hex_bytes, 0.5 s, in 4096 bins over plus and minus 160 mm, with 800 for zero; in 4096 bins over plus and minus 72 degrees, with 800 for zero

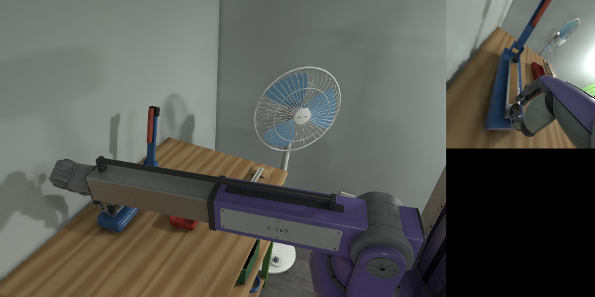R -337 774 796, 0 100 0, 72 0 70, 28, tips 15 27 121, 23 70 123, 6 70 123, -9 31 78, -18 32 70. Base. Camera 860, 2 56 83, 100 -4 0

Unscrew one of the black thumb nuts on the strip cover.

7FB7F582F800800800B5F7F97E181E8017F780D80080E8158017FB8127F37FE808800800800
